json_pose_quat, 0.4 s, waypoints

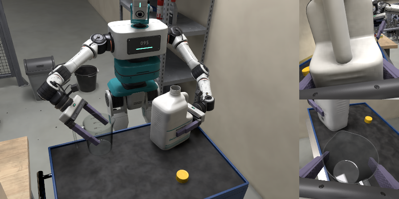R 617 -378 95, 38 64 -67, 86 -51 0, 115. L 665 -92 81, 27 -96 -5, -96 -27 -1, 117. Camera 1402 -528 791, -75 35 -56, 39 92 4
{"right": {"position": [0.617, -0.378, 0.095], "rotation": [0.201, -0.793, -0.453, -0.354], "gripper": 0.115}, "left": {"position": [0.665, -0.092, 0.081], "rotation": [0.414, 0.577, -0.440, 0.550], "gripper": 0.117}}

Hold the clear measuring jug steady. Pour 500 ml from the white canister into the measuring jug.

{"right": {"rotation": [0.201, -0.794, -0.451, -0.355], "gripper": 0.105}, "left": {"position": [0.668, -0.094, 0.097], "rotation": [0.415, 0.577, -0.442, 0.548], "gripper": 0.107}}
